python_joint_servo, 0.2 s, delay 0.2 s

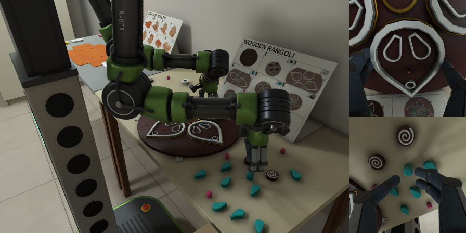R joints 46 -16 109 40 -102 80, 310 -358 65, 0 0 -100, -51 -86 0, 25, tips 0 -22 145, 12 20 146, -12 21 147. L joints -40 12 75 -36 -104 -65, 444 -2 34, 1 0 -100, 20 98 0, 119, tips 0 68 145, 12 -69 147, -12 -67 147. Torso joints 716. Base. Camera -180 -726 598, 45 72 -53, 83 -56 -5
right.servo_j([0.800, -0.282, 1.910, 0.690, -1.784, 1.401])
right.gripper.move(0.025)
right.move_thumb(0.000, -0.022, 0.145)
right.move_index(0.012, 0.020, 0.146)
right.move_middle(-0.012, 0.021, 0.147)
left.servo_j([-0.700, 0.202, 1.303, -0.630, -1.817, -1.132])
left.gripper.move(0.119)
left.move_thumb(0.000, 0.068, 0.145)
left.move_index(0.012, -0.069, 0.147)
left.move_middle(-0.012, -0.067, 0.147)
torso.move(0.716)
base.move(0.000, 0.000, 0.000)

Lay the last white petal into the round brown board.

right.move_index(0.012, 0.019, 0.146)
left.servo_j([-0.699, 0.203, 1.288, -0.628, -1.805, -1.123])
left.gripper.move(0.104)
left.move_thumb(0.000, 0.060, 0.147)
left.move_index(0.012, -0.063, 0.149)
left.move_middle(-0.012, -0.061, 0.149)
